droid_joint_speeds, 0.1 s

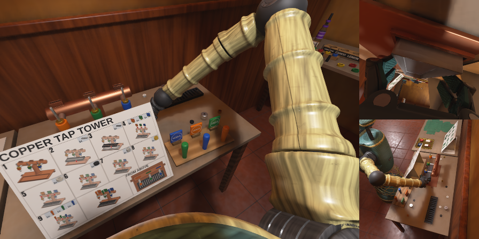R joints 121 31 30 110 23 -32 -122, 673 -17 758, -9 81 -58, -99 -12 0, 98. Torso joints 469. Base. Camera 126 -33 1322, 66 -29 -69, -40 -92 0

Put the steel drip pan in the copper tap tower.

[0.00, 0.00, 0.00, 0.00, 0.00, 0.00, 0.00, 0.06, 0.000, 0.000, 0.000, 0.00]
